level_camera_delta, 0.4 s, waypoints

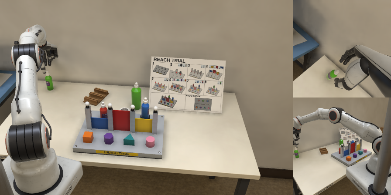R -591 815 1534, -1 100 1, -8 -1 100, 71, tips 22 20 176, 34 112 178, 9 113 178, -14 57 94, -30 55 85. Base. Camera 1736, 1 56 83, 100 -2 0

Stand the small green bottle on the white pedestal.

R500506502502500501499t500500500i500500500m500500500r500500499l500500499
